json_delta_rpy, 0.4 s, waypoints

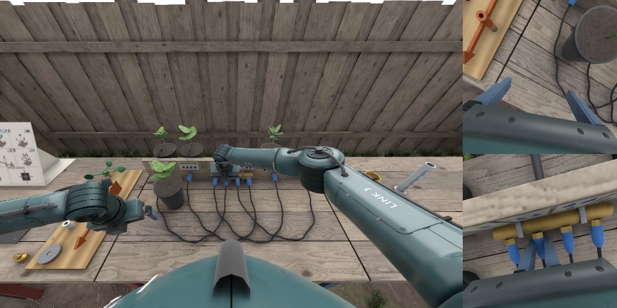R 564 23 50, 24 -2 -97, 0 -100 2, 18. L 331 301 135, 25 8 -96, 30 -96 -1, 110. Base. Head 0 41. Camera 108 -1 609, 75 0 -66, 0 -100 0

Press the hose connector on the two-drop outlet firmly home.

{"right": {"position": {"x": 13.5, "y": -1.6, "z": 0.8}, "rotation": {"roll": 0.5, "pitch": -2.7, "yaw": -0.4}, "grip": 0.00}, "left": {"position": {"x": 3.0, "y": 0.6, "z": -1.8}, "rotation": {"roll": -0.1, "pitch": 0.3, "yaw": 0.0}}}
